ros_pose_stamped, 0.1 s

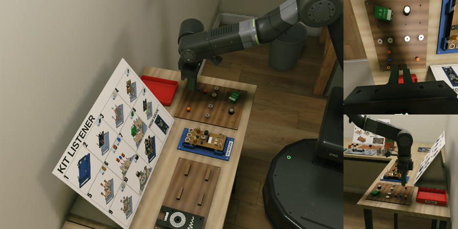R 181 -592 73, 1 0 -100, 99 10 0, 10. Camera 978 -239 995, -55 -31 -78, -41 91 -8
pose: {position: {x: 0.1813, y: -0.5915, z: 0.0735}, orientation: {x: 0.669, y: 0.743, z: 0.001, w: 0.003}}
gripper: {position: 0.0105}

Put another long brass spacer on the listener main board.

pose: {position: {x: 0.2130, y: -0.5548, z: 0.0859}, orientation: {x: 0.669, y: 0.743, z: 0.001, w: 0.002}}
gripper: {position: 0.0000}
